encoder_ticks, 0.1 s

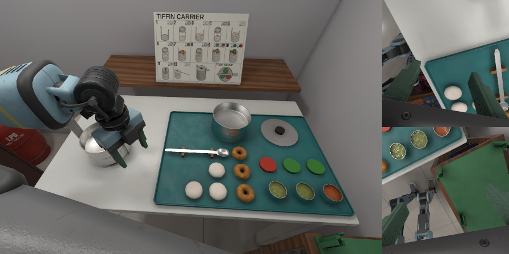R joints 11 121 24 126 119 -79 43, 368 -342 317, 0 -1 -100, 0 -100 1, 110. L joints 101 63 -81 128 -91 88 136, 377 245 163, -6 -11 -99, 94 -33 -2, 68. Torso joints 426. Base. Head 16 49. Camera 178 21 572, 63 18 -76, 27 -96 0
2170,3428,2322,3480,3403,1151,2541,110,3197,2761,1131,3510,1015,3044,3595,68,426,0,0,2048,2227,2611

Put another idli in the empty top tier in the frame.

2167,3428,2321,3480,3401,1153,2540,110,3172,2663,1115,3492,984,3018,3630,68,428,0,0,2048,2227,2611
